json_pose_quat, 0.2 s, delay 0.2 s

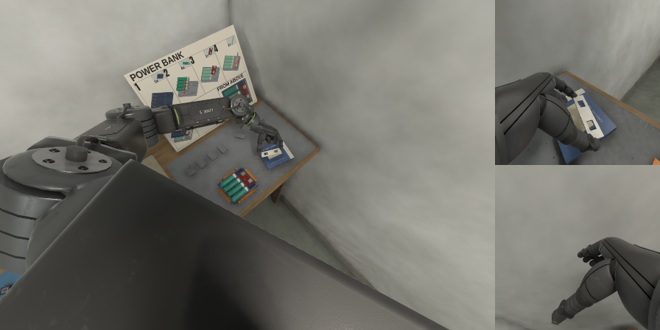R 494 -47 637, 57 77 -27, 78 -62 -13, 81, tips 13 -10 103, 18 89 104, 3 90 105, -11 90 102, -24 88 86. L 476 129 58, -38 -38 -84, -69 72 -1, 48, tips 12 3 104, 12 -78 105, 5 -38 53, -9 -35 47, -18 -35 43. Base. Head 28 63. Camera 109 30 666, 40 21 -89, 47 -88 0
{"right": {"position": [0.494, -0.047, 0.637], "rotation": [0.307, -0.733, -0.311, -0.521], "gripper": 0.081, "thumb": [0.013, -0.010, 0.103], "index": [0.018, 0.089, 0.104], "middle": [0.003, 0.090, 0.105], "ring": [-0.011, 0.090, 0.102], "little": [-0.024, 0.088, 0.086]}, "left": {"position": [0.476, 0.129, 0.058], "rotation": [0.257, 0.357, -0.891, 0.109], "gripper": 0.048, "thumb": [0.012, 0.003, 0.104], "index": [0.012, -0.078, 0.105], "middle": [0.005, -0.038, 0.053], "ring": [-0.009, -0.035, 0.047], "little": [-0.018, -0.035, 0.043]}, "base": [0.000, 0.000, 0.000], "head": [0.487, 1.098]}

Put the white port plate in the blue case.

{"left": {"position": [0.445, 0.137, 0.067], "rotation": [0.095, 0.218, -0.971, 0.024], "gripper": 0.032, "thumb": [0.014, -0.020, 0.105], "index": [0.013, -0.055, 0.105], "ring": [-0.009, -0.034, 0.048]}}
